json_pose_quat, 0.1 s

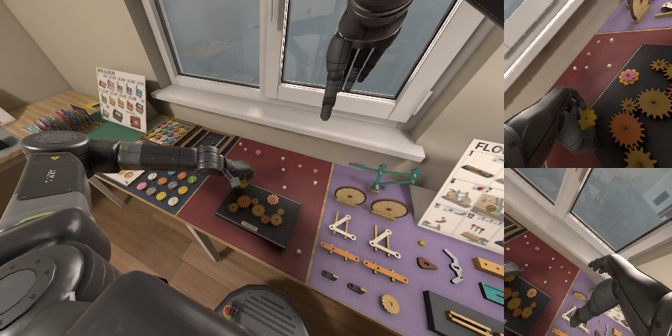R 436 28 432, 0 0 -100, 100 0 0, 96, tips 15 -12 123, 21 106 124, 4 106 125, -13 107 122, -28 104 102. L 453 242 38, -1 -1 -100, -92 40 0, 22, tips 17 -21 106, 17 -72 108, 6 -44 69, -10 -41 61, -22 -40 55. Camera 107 35 575, 61 29 -74, 40 -92 -3
{"right": {"position": [0.436, 0.028, 0.432], "rotation": [0.000, -0.707, -0.707, 0.002], "gripper": 0.096, "thumb": [0.015, -0.012, 0.123], "index": [0.021, 0.106, 0.124], "middle": [0.004, 0.106, 0.125], "ring": [-0.013, 0.107, 0.122], "little": [-0.028, 0.104, 0.102]}, "left": {"position": [0.453, 0.242, 0.038], "rotation": [0.006, 0.547, -0.837, 0.002], "gripper": 0.022, "thumb": [0.017, -0.021, 0.106], "index": [0.017, -0.072, 0.108], "middle": [0.006, -0.044, 0.069], "ring": [-0.010, -0.041, 0.061], "little": [-0.022, -0.040, 0.055]}}

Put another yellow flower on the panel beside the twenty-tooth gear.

{"right": {"rotation": [0.000, -0.707, -0.707, 0.001]}, "left": {"position": [0.454, 0.242, 0.037], "rotation": [0.007, 0.545, -0.839, 0.002], "gripper": 0.018, "thumb": [0.017, -0.023, 0.106], "index": [0.017, -0.070, 0.107], "little": [-0.021, -0.040, 0.055]}}
